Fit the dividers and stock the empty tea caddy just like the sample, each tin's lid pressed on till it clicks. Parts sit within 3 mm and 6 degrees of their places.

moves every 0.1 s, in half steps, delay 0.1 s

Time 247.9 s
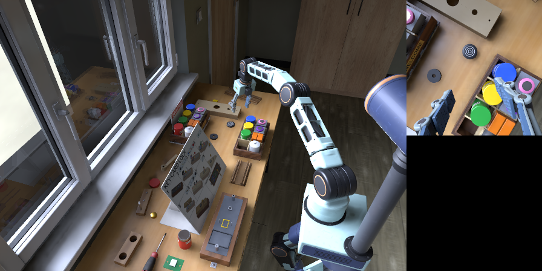C542 R537755597491598518589500545073e580677505

R398470464504500503500
R401476462
R403478459502500502500
R402480454504498503500
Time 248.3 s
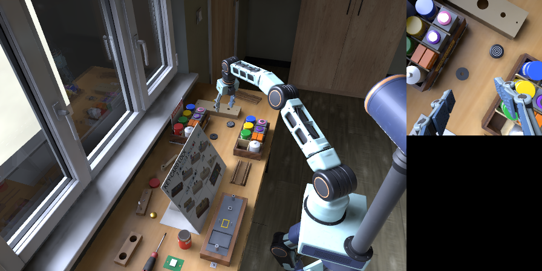C542 R515748589490598520589500545073e568677501

R405482449504498503500e459496475
R405484445504500503500e459498475
R408488443504500503500
R410490439
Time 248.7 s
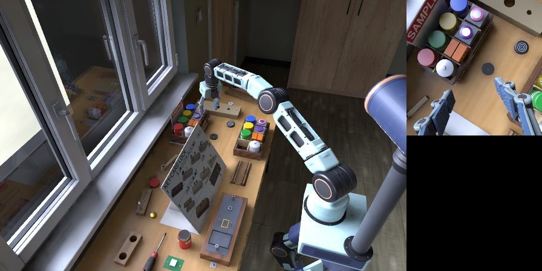C542 R494744578489597522589500546073e558677495

R413492434504500503500
R414496432504500503500
R418498428504498503500
R421504425
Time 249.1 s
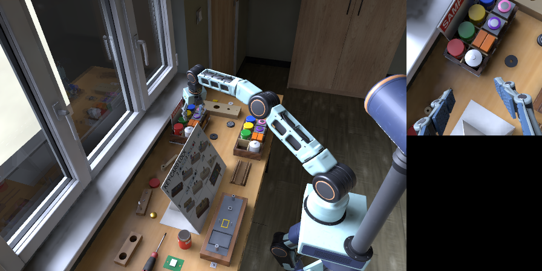C542 R475742564487596525589500546073e549676487

R424506419504500503500
R428512420504500503500
R432516418
R432522414502498502500
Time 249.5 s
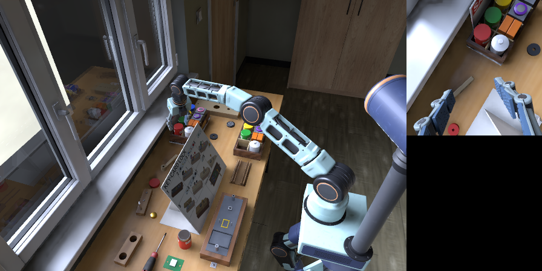C542 R458744546486595527589500546073e540675478

R439528413504498503500
R445532412504500503500
R447542415
R452552418502500500500
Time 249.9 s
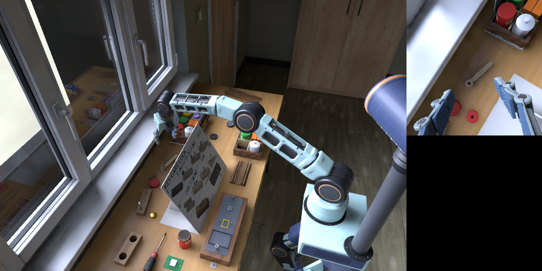C542 R444750527485594529588500547073e533675469

R458562420502498500500e475516466
R463570423502498502500e478518470
R472580435502500502500e478524472
R478590446502500502500
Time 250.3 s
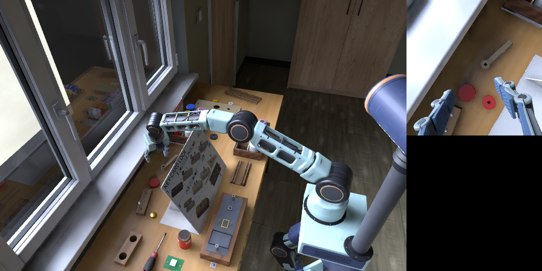C542 R435763510484594530588500547073e527679461

R484584461
R492570476502498500500
R496546489
R499520496
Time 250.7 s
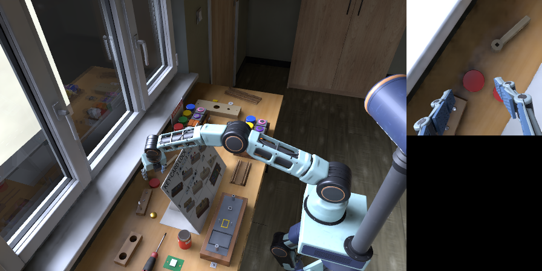C542 R431781501484593532588499547073e522687456

hold
hold
hold
R492542515
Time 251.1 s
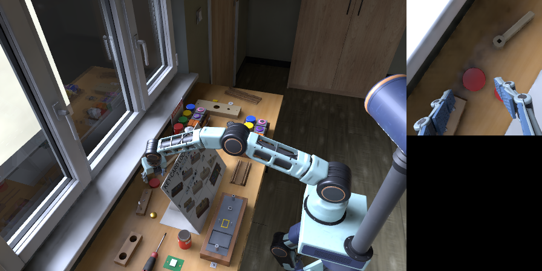C542 R431784500483593532588499547073e522688456

R483580530498500502500
R485578528
R491544517
R495522507
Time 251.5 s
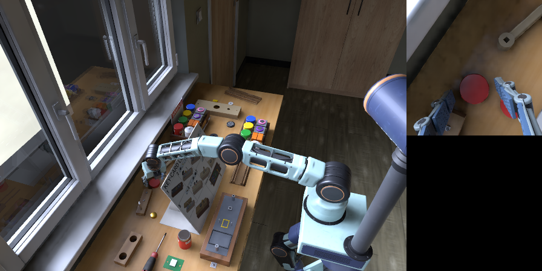C542 R428797505483594531588500547073e520703458

R497518506502500500500
hold
hold
hold
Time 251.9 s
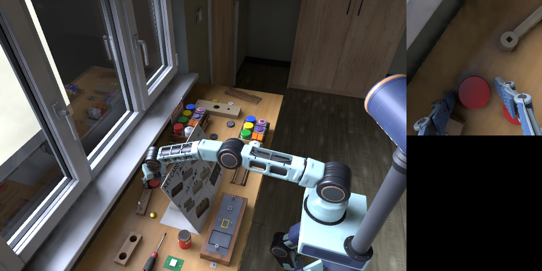C542 R428800506483593532588500547073e519708458

R500502500500500500460
R500502500500500500460
R500500500500500500460
R500500500500500500460
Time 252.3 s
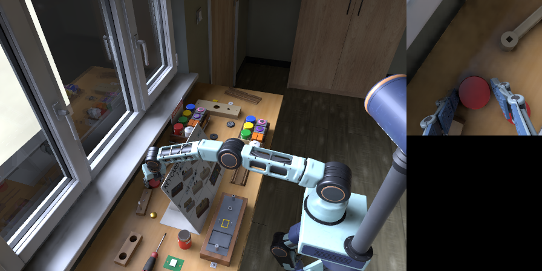C542 R428800506483593532588500547055e519708458

R500500500500500500490
R500500500500500500490
R500496500500500500490
R500478500
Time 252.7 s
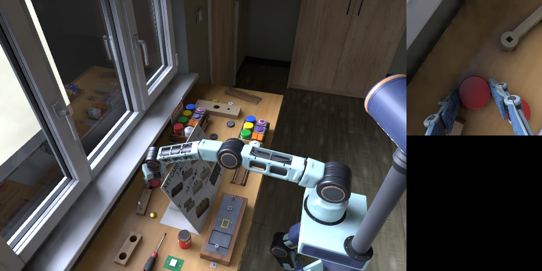C542 R428800506483593532588500547054e519708458

R500454498
R503424496
R506404491
R508394485
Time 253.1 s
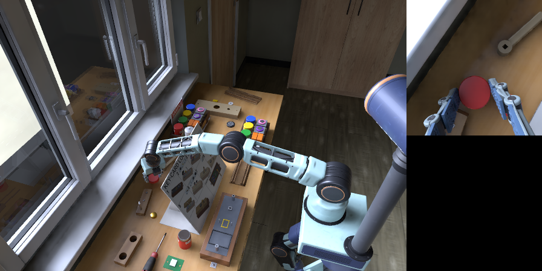C542 R428787505482593532588500547054e520699458

R512394478
R515394472
R518394464500502500500e527420486
R523398459
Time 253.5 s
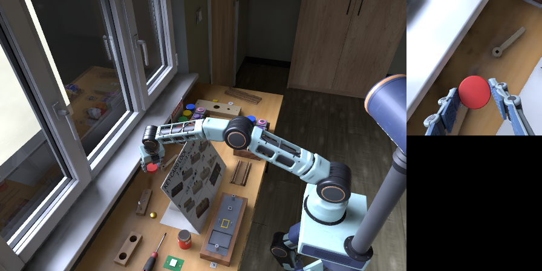C542 R431764500482593532588501547054e524680455

R526402453498502498500
R529408446
R530414440
R533418432
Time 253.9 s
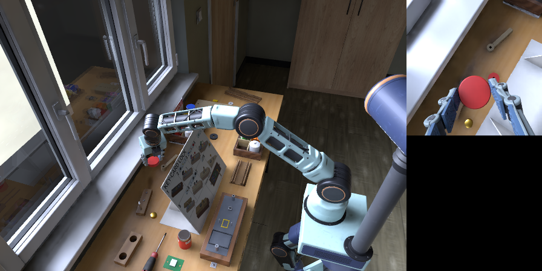C542 R437743489483593532589501547054e532663450

R538426427
R541436419
R546446414500502498500
R546460410
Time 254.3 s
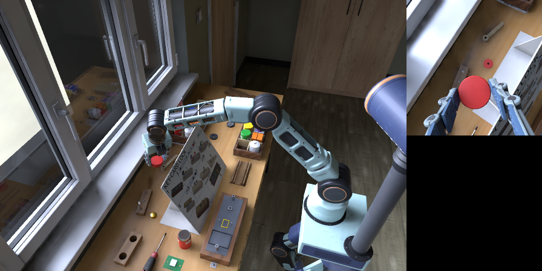C542 R446728472483593532589501546054e542649442

R547474408
R547494404
R549512405
R547534408e528480474
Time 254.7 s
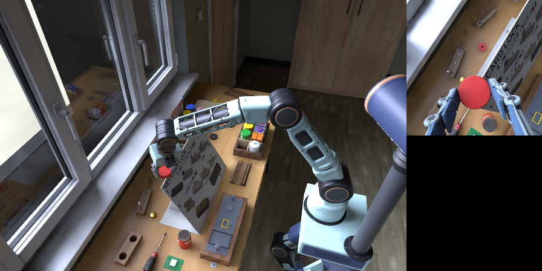C542 R456724451483593532589500546054e552639432

R544552416e516490478
R536572427e503498478
R530584438
R526596451
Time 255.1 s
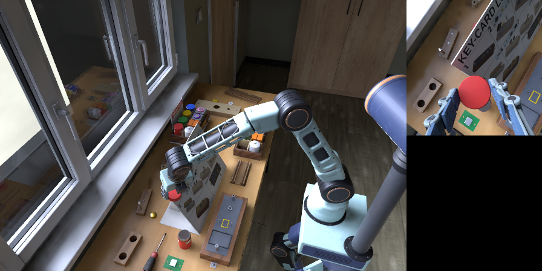C542 R465736434484593532589500546054e556636426

R520602463498500502500
R513604472
R509600483500500500500
R506588491
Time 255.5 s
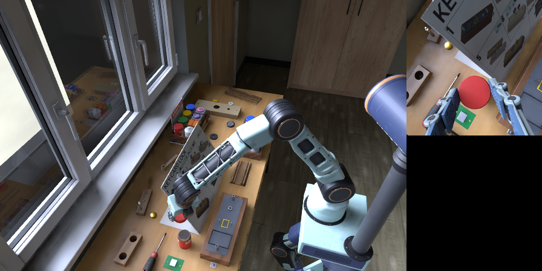C542 R469759426484593532589500545054e550640422

R503564494
R500532498
R500508500
hold
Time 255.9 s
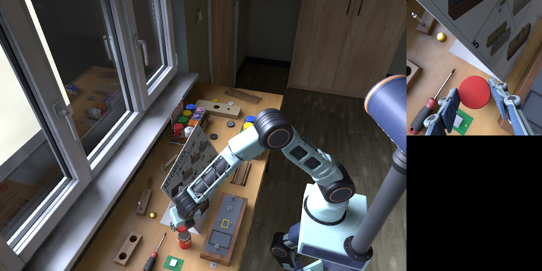C542 R470771425484593532589500545054e543646419

hold
R503534492
R506566487e468532487
R504560488
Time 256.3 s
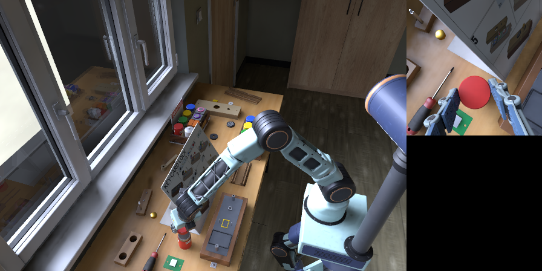C542 R470776424484593532589500545054e542647418

R503534494500500500500
R502520500
R500518502
R500514500
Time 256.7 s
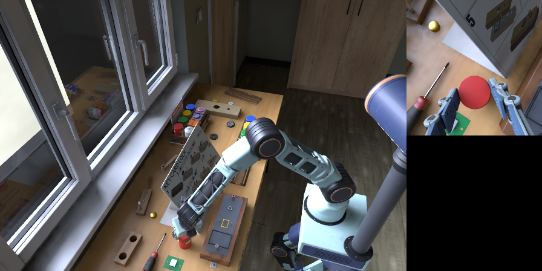C542 R471783423484593532589500545054e537652416

R500506500500500500510
R500502500500500500509
hold
hold
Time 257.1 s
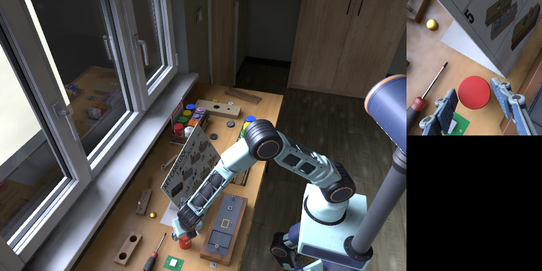C542 R471785423484593532589500545063e536653416

R500496500
R497482506
R494470511
R496478510
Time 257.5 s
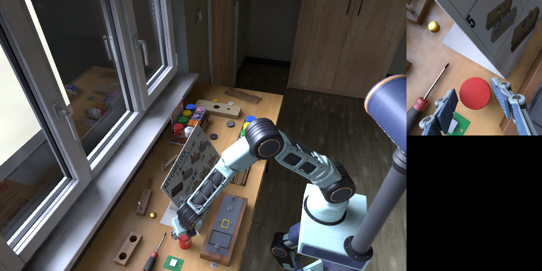C542 R470782424484593532589500545063e537652416

hold
hold
R500500500500500500471
hold
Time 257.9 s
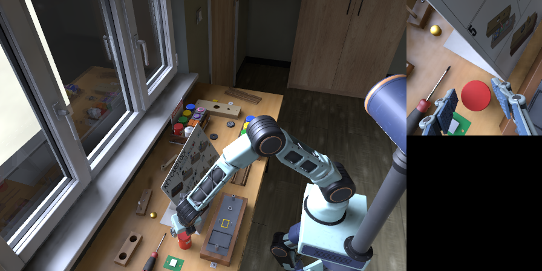C542 R470780425484593532589500545063e538651417

hold
hold
hold
hold
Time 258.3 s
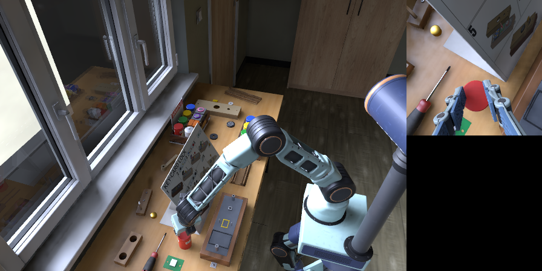C542 R470780425484593532589500545034e538651417

R500502500
R500510500
R498516500
R498518502
R500522502
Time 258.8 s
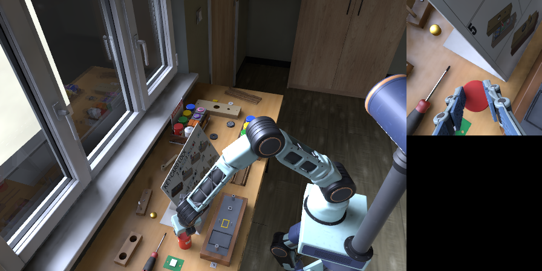C542 R470782425484593532589500545034e537651417

R499528504
R497530504
hold
R497528504
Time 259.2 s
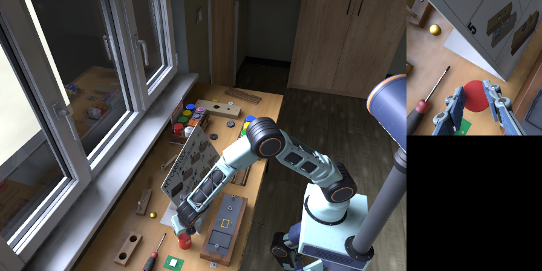C542 R470782425484593532589500545034e537652417

R500512502
R500496500
R500492500
R500492500500500502538
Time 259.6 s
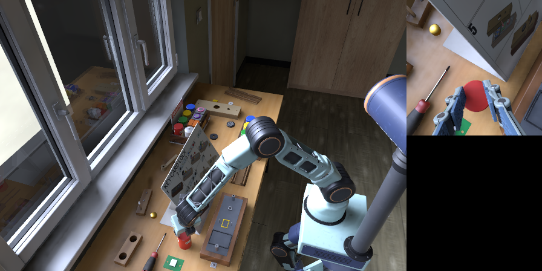C542 R470781425484593532589499545034e537651417

hold
R500498500
hold
hold
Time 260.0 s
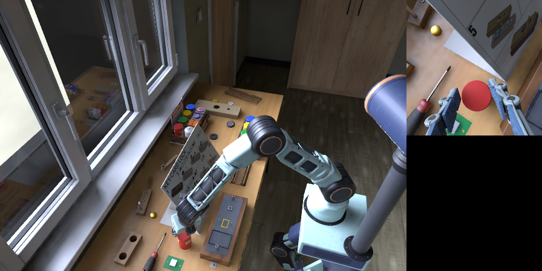C542 R470781425484593532589500545059e538651417

hold
R500502498
R503512494
R506524491
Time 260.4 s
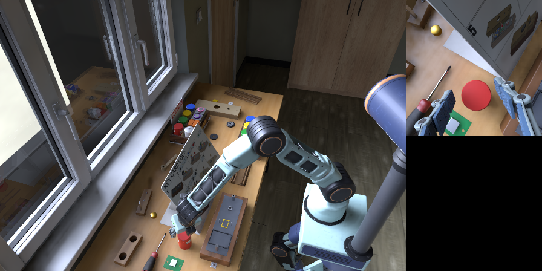C542 R470781425484593532589500545072e538651417

R505522493
R501512496
hold
hold
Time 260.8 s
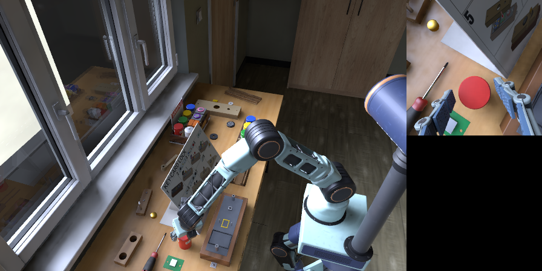C542 R471785424484593532589500545072e537653415

R500500500500500500460
R500500500500500500460
R500500500500500500460
R500500500500500500460
R500500500500500500460
